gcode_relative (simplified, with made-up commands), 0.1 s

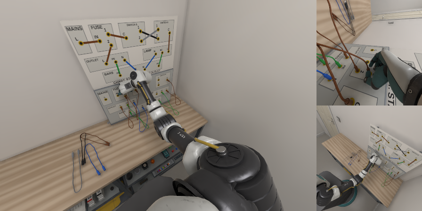R 694 -252 299, 72 -6 -69, 9 100 1, 6, tips 18 32 107, 18 62 108, 6 44 74, -10 41 65, -22 39 59. Base. Head -39 43. Camera 58 -56 750, 57 -45 -68, -62 -78 0

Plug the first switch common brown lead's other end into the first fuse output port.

G91 G1 X-1.6 Y-0.2 Z-1.9 A-0.3 B-0.3 C0.0 S6.1
